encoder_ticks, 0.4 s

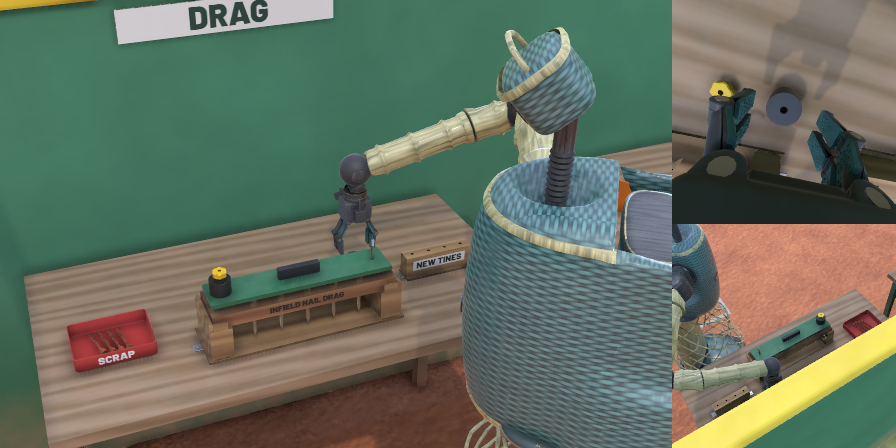R joints 102 83 60 112 -95 -73 -97, 582 -545 841, 0 1 -100, -81 -59 0, 80. Torso joints 670. Camera 27 1431 2116, 25 -82 -51, -96 -29 0
3213,2994,2725,3318,966,1222,942,80,670

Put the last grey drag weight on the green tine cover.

3207,2990,2719,3315,962,1234,945,80,670
